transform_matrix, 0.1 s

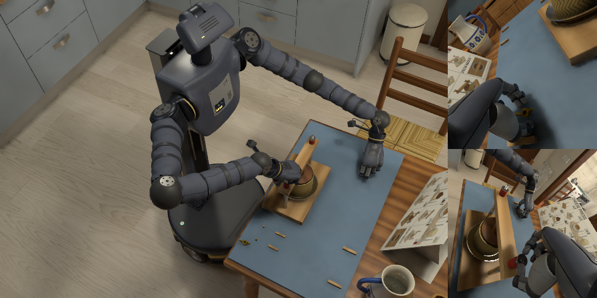R 455 -103 988, 2 1 -100, 50 86 2, 9, tips 17 30 106, 18 64 108, 6 44 68, -10 41 60, -21 40 55. L 631 224 787, 0 0 -100, -32 95 0, 32, tips 15 -23 124, 24 -70 125, 6 -70 125, -10 -40 66, -21 -39 60. Base. Camera 842 -858 2295, -40 46 -79, 81 57 -8
right matrix: -0.863 0.504 0.020 0.455 0.504 0.863 0.010 -0.103 -0.012 0.019 -1.000 0.988; gripper: 0.009; thumb: 0.017 0.030 0.106; index: 0.018 0.064 0.108; middle: 0.006 0.044 0.068; ring: -0.010 0.041 0.060; little: -0.021 0.040 0.055
left matrix: -0.947 -0.322 0.001 0.631 -0.322 0.947 0.002 0.224 -0.002 0.001 -1.000 0.787; gripper: 0.032; thumb: 0.015 -0.023 0.124; index: 0.024 -0.070 0.125; middle: 0.006 -0.070 0.125; ring: -0.010 -0.040 0.066; little: -0.021 -0.039 0.060
base: 0.000 0.000 0.000

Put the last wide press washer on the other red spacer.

right matrix: -0.863 0.504 0.019 0.455 0.504 0.863 0.010 -0.103 -0.012 0.018 -1.000 0.979; gripper: 0.007; thumb: 0.017 0.031 0.105; index: 0.018 0.062 0.106; middle: 0.006 0.044 0.067; little: -0.021 0.040 0.054
left matrix: -0.947 -0.322 0.002 0.631 -0.322 0.947 0.002 0.225 -0.002 0.002 -1.000 0.787; thumb: 0.015 -0.024 0.124
